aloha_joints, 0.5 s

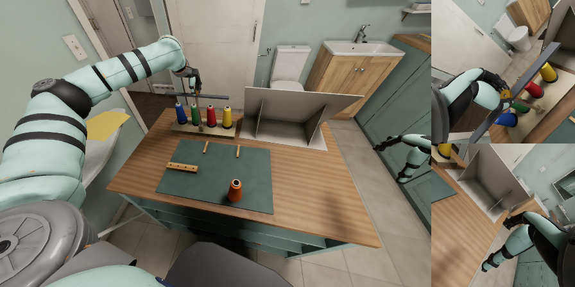R joints 102 95 -92 123 -121 60 -146, 488 -291 233, 0 0 -100, 99 15 0, 81, tips 13 -10 103, 18 89 104, 3 90 105. L joints 86 71 -66 81 97 -75 56, 641 330 251, 0 0 -100, -100 -4 0, 17, tips 15 -26 104, 20 -54 104, 5 -55 104. Torso joints 235. Base. Camera 142 31 558, 61 27 -74, 36 -93 -5
[1.498, 1.240, -1.154, 1.411, 1.688, -1.311, 0.984, 0.21, 0.015, -0.026, 0.104, 0.020, -0.054, 0.104, 0.005, -0.055, 0.104, 1.773, 1.660, -1.601, 2.147, -2.106, 1.052, -2.553, 1.00, 0.013, -0.010, 0.103, 0.018, 0.089, 0.104, 0.003, 0.090, 0.105, 0.235, 0.000, 0.000, 0.000]

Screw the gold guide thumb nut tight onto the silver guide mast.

[1.413, 1.217, -1.011, 1.267, 1.970, -1.275, 0.300, 0.02, 0.014, -0.049, 0.094, 0.018, -0.043, 0.101, 0.005, -0.043, 0.099, 1.773, 1.661, -1.601, 2.148, -2.106, 1.051, -2.553, 1.00, 0.013, -0.010, 0.103, 0.018, 0.089, 0.104, 0.003, 0.090, 0.105, 0.235, 0.000, 0.000, 0.000]
